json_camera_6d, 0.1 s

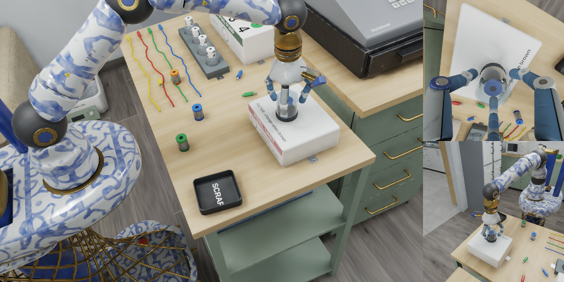R 199 -100 920, 14 66 74, -96 27 -5, 65, tips 0 -40 147, 35 20 147, -36 21 147. Base. Camera 1608, -15 -66 -74
{"arm": {"position": [0.199, -0.100, 0.920], "rotation": [0.233, 0.702, -0.673, -0.962, 0.269, -0.052], "gripper": 0.065, "thumb": [0.000, -0.040, 0.147], "index": [0.035, 0.020, 0.147], "middle": [-0.036, 0.021, 0.147]}, "base": [0.000, 0.000, 0.000]}

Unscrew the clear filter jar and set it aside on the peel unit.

{"arm": {"position": [0.199, -0.100, 0.921], "rotation": [0.234, 0.702, -0.673, -0.960, 0.274, -0.048], "gripper": 0.065, "thumb": [0.000, -0.040, 0.147], "index": [0.035, 0.020, 0.147], "middle": [-0.036, 0.021, 0.146]}, "base": [0.000, 0.000, 0.000]}
